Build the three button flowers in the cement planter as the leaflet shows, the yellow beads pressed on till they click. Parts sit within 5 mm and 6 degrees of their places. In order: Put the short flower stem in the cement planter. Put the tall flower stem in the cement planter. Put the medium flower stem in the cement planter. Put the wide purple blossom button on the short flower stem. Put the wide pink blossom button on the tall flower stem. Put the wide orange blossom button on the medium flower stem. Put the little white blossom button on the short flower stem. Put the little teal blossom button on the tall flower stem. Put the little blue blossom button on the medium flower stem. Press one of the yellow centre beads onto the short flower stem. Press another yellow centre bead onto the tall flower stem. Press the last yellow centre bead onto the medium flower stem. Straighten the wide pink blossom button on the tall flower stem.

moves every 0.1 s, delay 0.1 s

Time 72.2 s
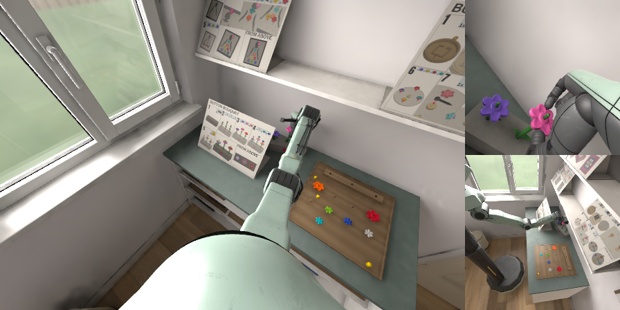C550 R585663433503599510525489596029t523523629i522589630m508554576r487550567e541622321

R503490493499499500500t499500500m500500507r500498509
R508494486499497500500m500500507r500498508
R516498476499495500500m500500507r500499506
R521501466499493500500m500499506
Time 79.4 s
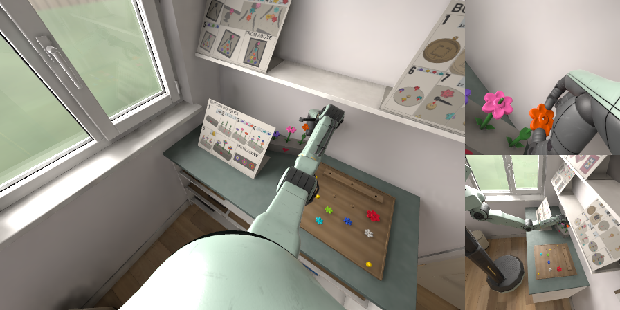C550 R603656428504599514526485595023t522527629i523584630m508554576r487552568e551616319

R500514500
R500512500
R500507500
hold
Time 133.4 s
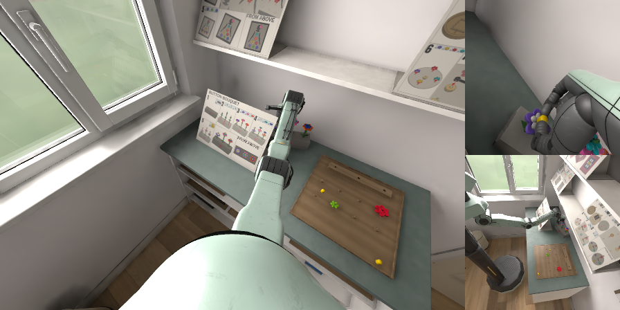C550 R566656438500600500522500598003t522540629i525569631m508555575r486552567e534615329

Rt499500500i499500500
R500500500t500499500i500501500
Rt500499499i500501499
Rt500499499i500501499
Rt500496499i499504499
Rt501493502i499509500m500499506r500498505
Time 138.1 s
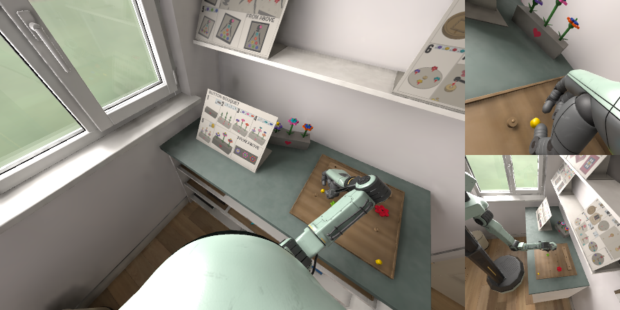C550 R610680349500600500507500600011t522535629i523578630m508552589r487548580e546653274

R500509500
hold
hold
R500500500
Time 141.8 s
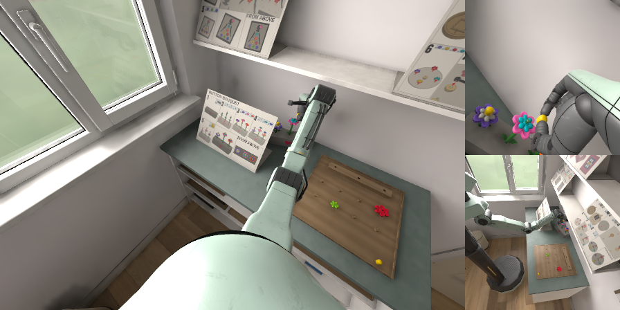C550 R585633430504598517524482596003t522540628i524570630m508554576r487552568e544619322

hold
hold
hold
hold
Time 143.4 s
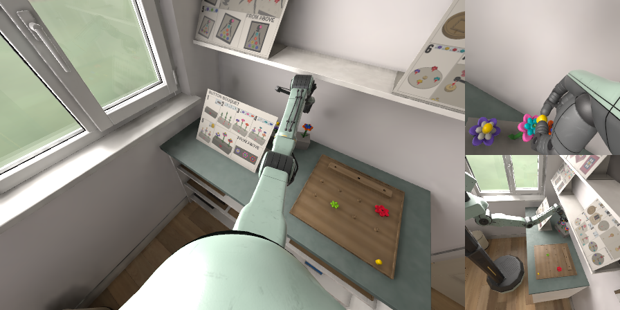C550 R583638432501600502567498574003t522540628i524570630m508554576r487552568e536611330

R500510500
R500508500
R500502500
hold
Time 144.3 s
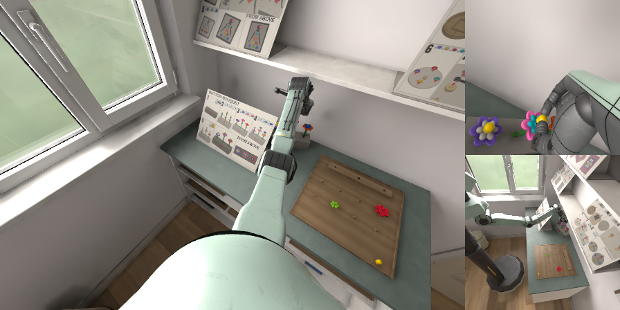C550 R583641432500600500570500572003t522540628i524570630m508554576r487552568e536610331

R500505499
R500504499
R500503500
hold
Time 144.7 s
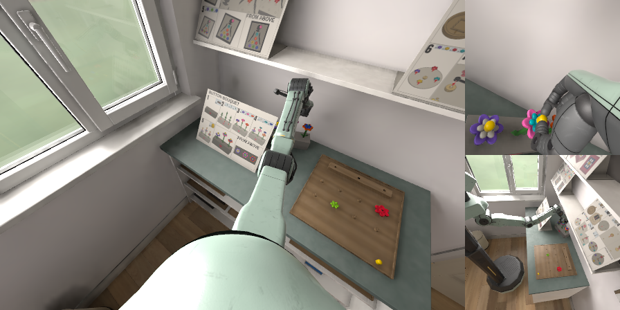C550 R583643432500600500570500572003t522540628i524570630m508554576r487552568e535611331

hold
hold
R500503500t503510496i502490495m500499501r500499501
R500508500t503516493i503485492
R499509499t503517492i503484491
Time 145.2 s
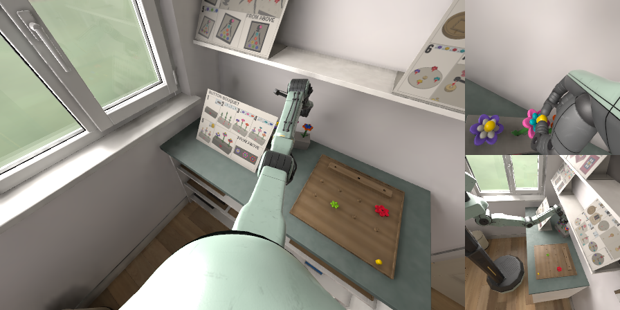C550 R583643432500600500570500572002t522540628i524569630m508554576r487552568e535611331

R499511499m500501499r500500499
R500513500
R499513500i498484491
R499513500t505515494
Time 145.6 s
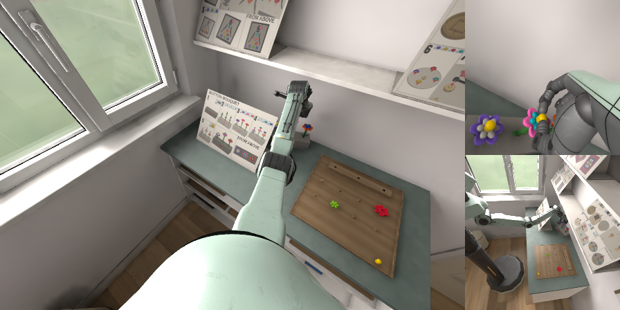C550 R584644433500600501570499572001t521541627i530569630m508554576r487551568e536612331

R500511500
R500505499
R500499499
R500498499
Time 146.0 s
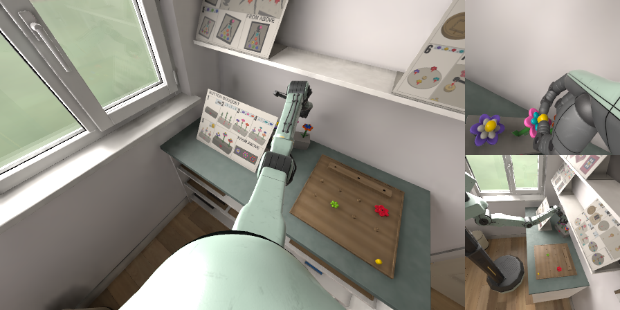C550 R584644433500600501570499572001t520541627i528569630m508554576r487551567e535612331

hold
Rt506516493
hold
hold
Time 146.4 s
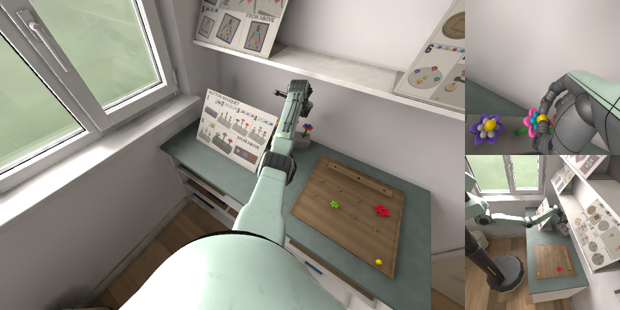C550 R583644432500600500570500572001t521541628i528569631m508554576r487551567e535611330

R500500500500496500500t506515493i500483489
R500500500500493500500t505512494i499485491
R500500500500495500500t505510496i500488493
Rt502509496i502491495
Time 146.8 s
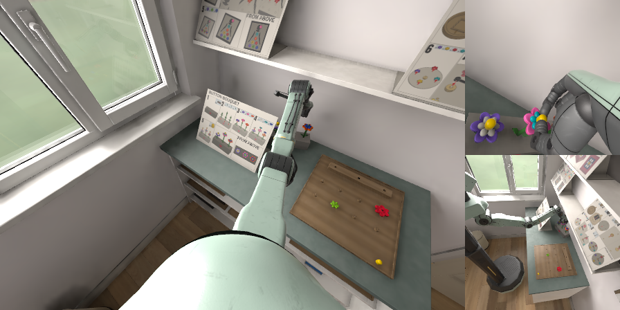C550 R583643432500600500566500575002t525540628i524569631m508554576r487551567e536612330

Rt500508497
Rt499507497i501492496
Rt500505498i501494497
Rt500502499i500498499
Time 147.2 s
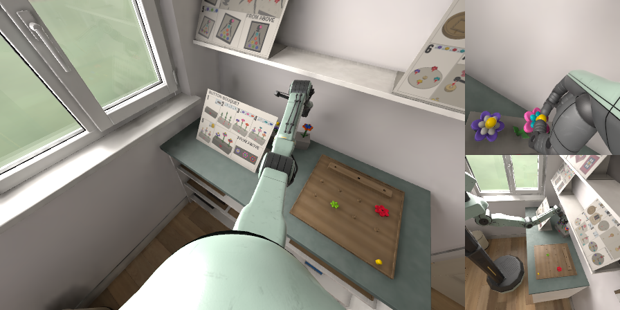C550 R583643432500600500565499576003t526540629i524569631m508554576r487551567e536612330

R500500500t501500500i500501500
hold
Rt500499500i500501500
Ri500501500
Rt500497500i500503500
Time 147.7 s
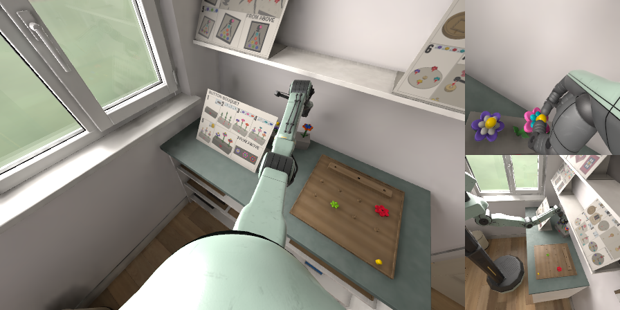C550 R583643432500600500565500576005t526538629i524571631m508554576r487551567e536612330

Rt499493500i499508500m500499504r500499503
Rt498494500i499507499m500498508r500497507
Rt497498500m500498509r500497508
Rt497505500i500495500m500499510r500499509
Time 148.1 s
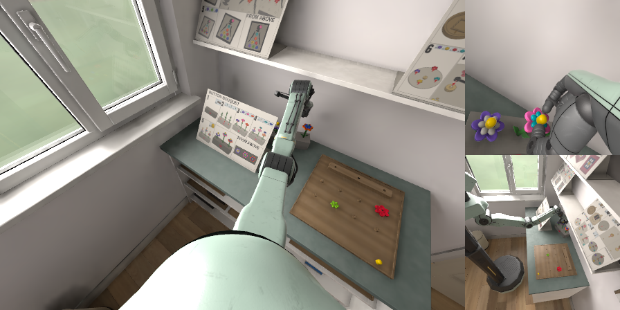C550 R583643432500600500565500576014t525532629i523578630m508553582r487549572e536612330

Ri500495501r500500506
R500501500t499505499i500495500
Ri501495500m500501501
Rt500501500i501494500
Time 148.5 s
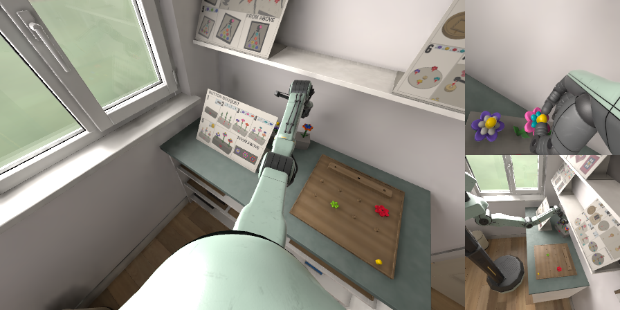C550 R583644432500600500565500576006t522538629i524574631m508552590r487548580e536612330

Rt500501500i501495500
Rt500499500i500499499
Rt500502498i500498497m500500498r500500498
Rt501504498i501496497m500499496r500500496
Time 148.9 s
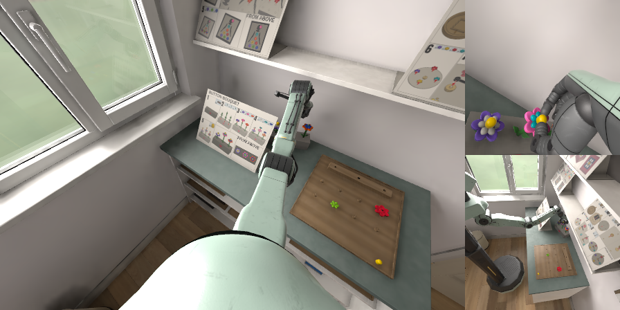C550 R583644432500600500565500576005t522537629i524570631m508553590r487548580e536612330

Rt501505498
Rt501506498i501494498m500500496r500500496
Rm500500496r500500497
R500499500500496500500m500500496r500500497
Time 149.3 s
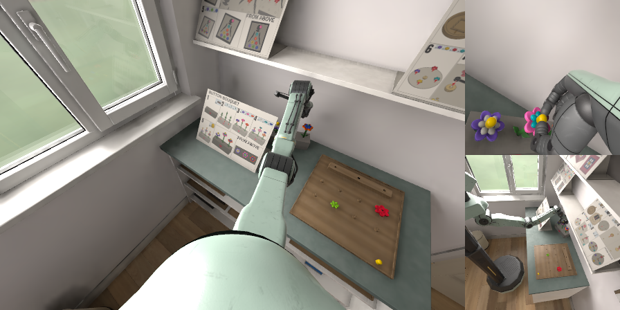C550 R583644432500600500565500576003t522539628i525569630m508552585r487549575e536612330

R500499500500489500500m500500496r500501497
R500499500500485500500m500500496r500501497
R500499500500484500500
R500500500500483500500m500500497r500501497
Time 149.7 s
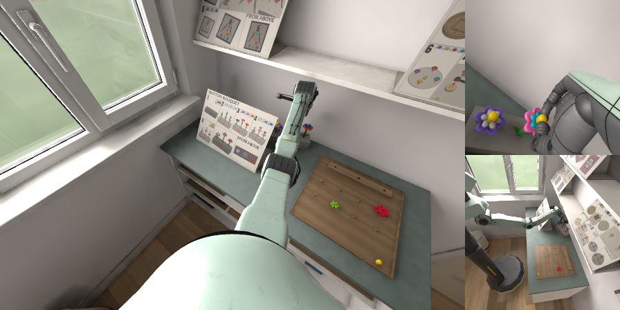C550 R583644432501600500551500586003t522539628i524569630m508552579r487549571e538612329

R500500500500483501500
R500500501500483501500m500501498r500501498
R500499501501483501500
R501499500501487500500m500502499r500501499
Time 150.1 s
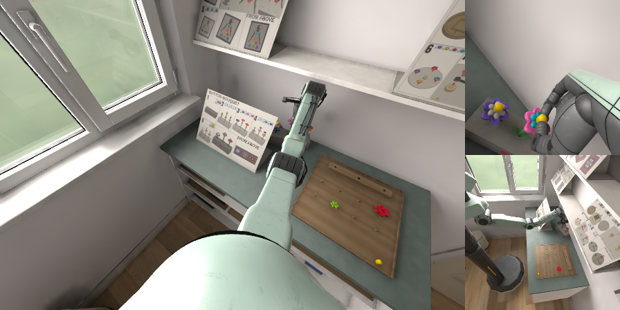C550 R583644432500600500527500596003t522539628i524569631m508553577r487551568e542610328

R500499500500494500500
hold
hold
hold
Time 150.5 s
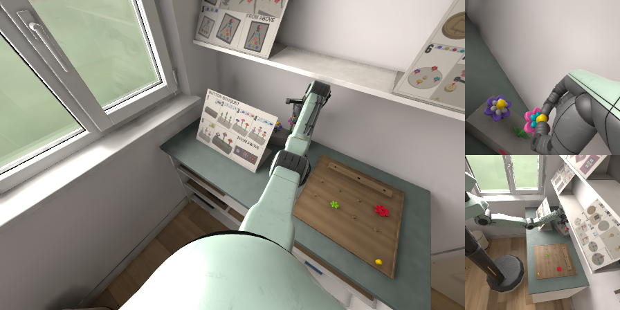C550 R583644432500600500518500598004t522539628i524569631m508554576r487551567e544608328

Rt500503499i500497499
Rt500501500i500499500
Rt500499500i500501500
hold
Rt500499499i500501499
Rt500499500i500501500
Rt500495500i499505500
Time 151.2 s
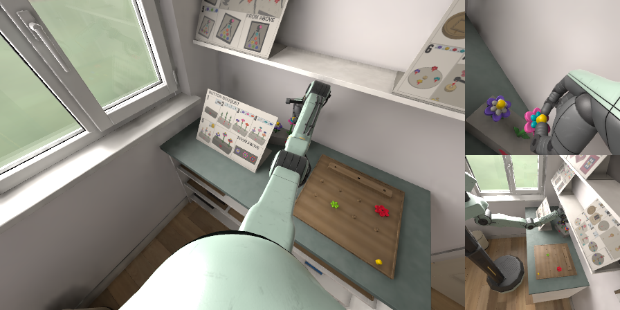C550 R583644432500600500519500598006t522537628i524571631m508554576r487551567e544608328

Rt500495501i499507500m500499506r500498505
Rm500498509r500497508
Rt500500501m500498509r500498509
R500499500t500502500m500500507r500499507
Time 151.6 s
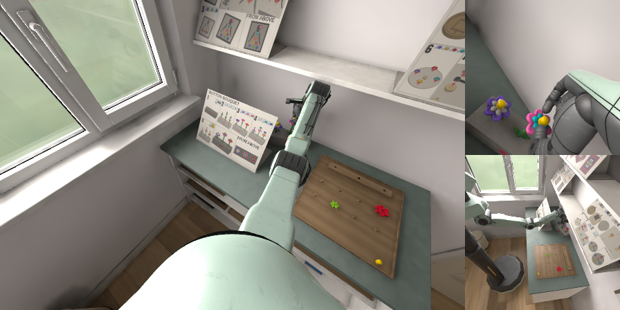C550 R583644433500600500519500598014t522532629i523578631m508552583r487549574e544608328

R500498500m500500505
R500494499r500500502
R500490499r500500501
R502489494501499500500
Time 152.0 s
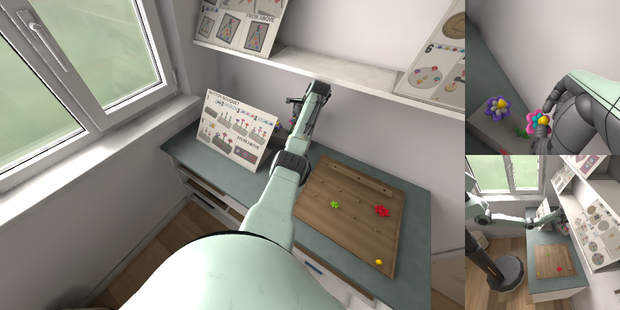C550 R583643432500600499519501598012t522534629i523578631m508552589r487548579e544608328

R505489487501498500500
R511493474501497499500
R515500461501496500500
R517510453500493501500
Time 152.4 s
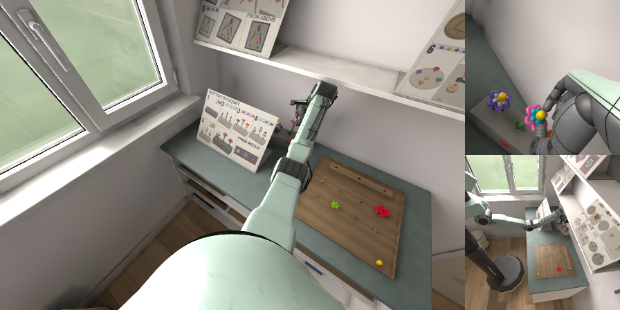C550 R586641425501600501515499599014t522534629i523582632m508552589r487548579e546612325

R517512452499491501500
R517510452499491501500
R518508452499491500500
R518508453499492500500
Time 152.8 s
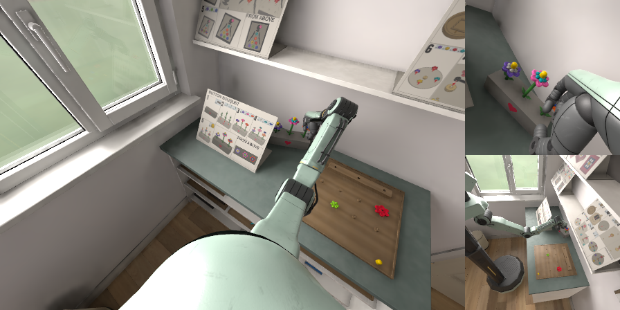C550 R593645404501600501503499600012t522534629i523578631m508552589r487548579e550625312

R516508458499494501500
R512507469499496501500
R508504480
R504502489499499501500
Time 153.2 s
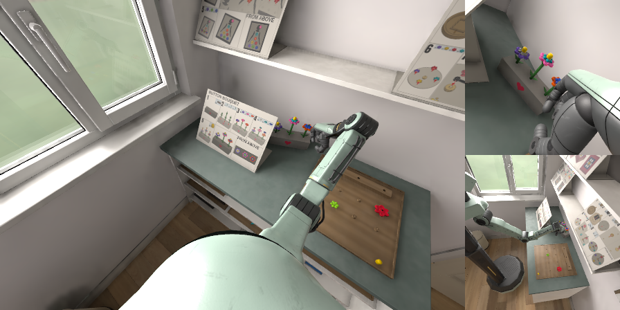C550 R599648388500600501495499600012t522534629i523578631m508552589r487548579e554632303

hold
R500500499
R500500500499500500500
hold
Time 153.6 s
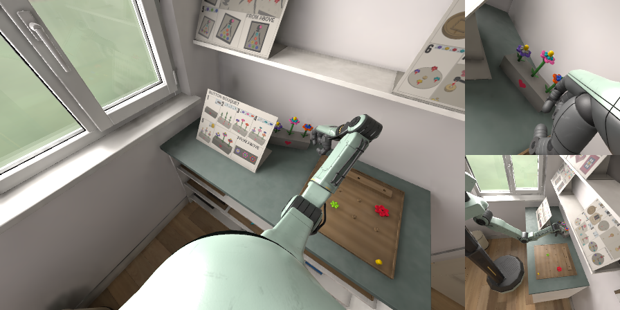C550 R600648386500600501494499600012t522534629i523578631m508552589r487548579e555632301

hold
R500496500
R500489500e500491500
R500481500e500482500
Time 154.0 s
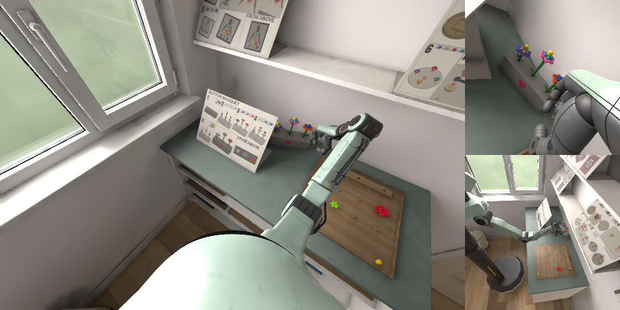C550 R600648386500600500494500600012t522534629i523578631m508552589r487548579e555632302

R500475500e500477500
R499475499e501477501
R499477500e500479500
R500480500e500480500
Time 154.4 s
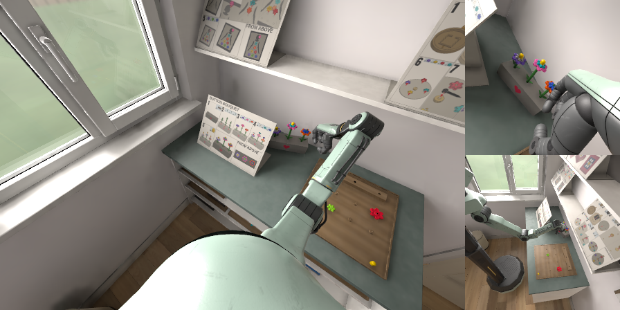C550 R600646386500600500494500600012t522534629i523578631m508552589r487548579e556633302

R500481500e500480500
R500481500e500480500
R500480500e500480500
R500482500e500481499
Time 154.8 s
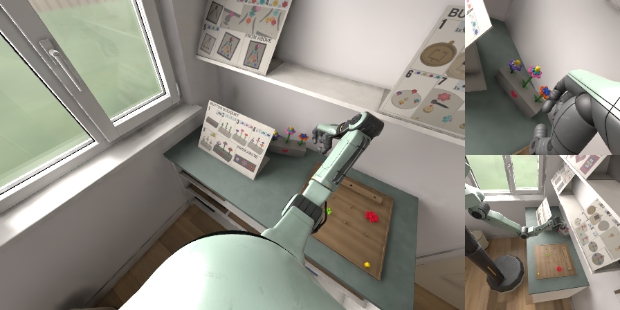C550 R600646386500600500494500600012t522534629i523578631m508552589r487548579e556633302

R500487500e498483498
hold
hold
hold
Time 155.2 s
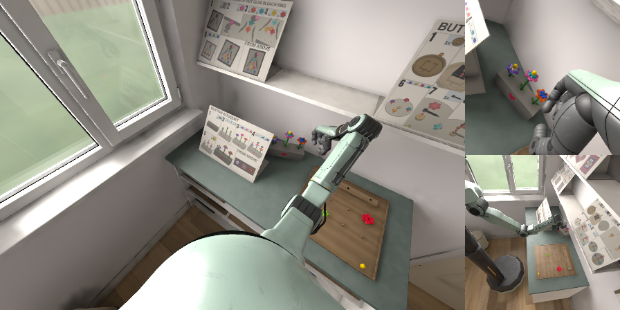C550 R600649387500600500494500600012t522534629i523578631m508552589r487548579e555632302

R500498500
hold
R500499499
R502503493500499500500
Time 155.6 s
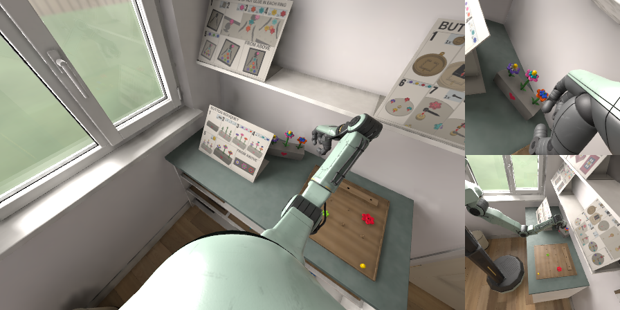C550 R600648386500600500494500600012t522534629i523578631m508552589r487548579e555632302

R505508485500498500500
R510514474500497500500
R513519465500496500500
R515522459500495500500
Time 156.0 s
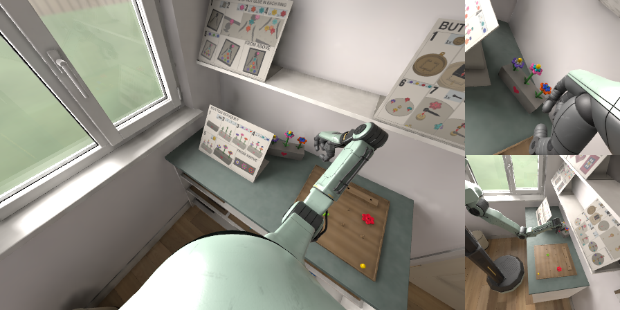C550 R603653378500600500491500600012t522534629i523578631m508552589r487548579e556635297

R516524456500494500500
R516525454500493500500
R516524454499493501500
R516524454499492501500
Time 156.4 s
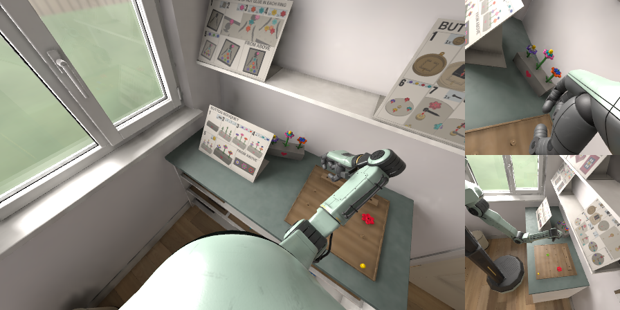C550 R610663358500600501481499598012t522534629i523578631m508552589r487548579e557642285

R516524453499492500500
R516523453499492500500
R516522453499491500500
R516522453500491500500
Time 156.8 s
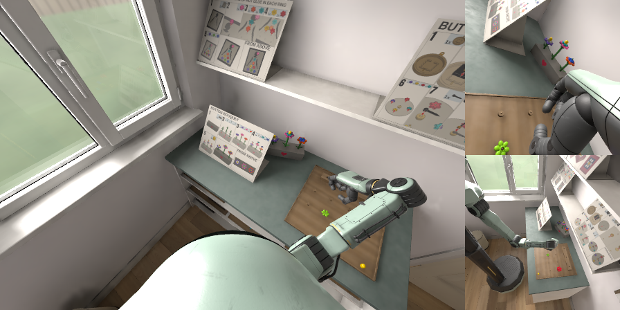C550 R617674338500600501469499595012t522534629i523578631m508552589r487548579e559645275

R516521453500491500500
R517521453499491500500
R517520453499492500500
R517520453499492500500
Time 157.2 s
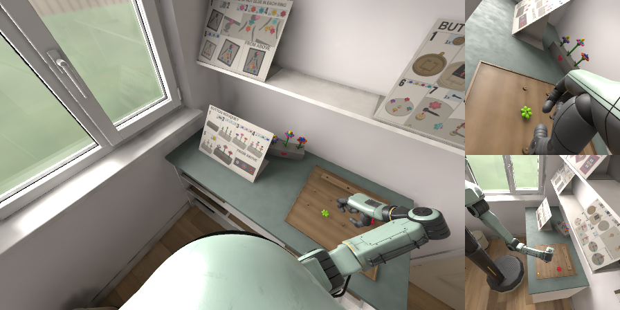C550 R624683317500600501456499590012t522534629i523578631m508552589r487548579e562645266

R517520452499493500500
R517520452499493500500
R517520453499494499500
R516518457499495499500
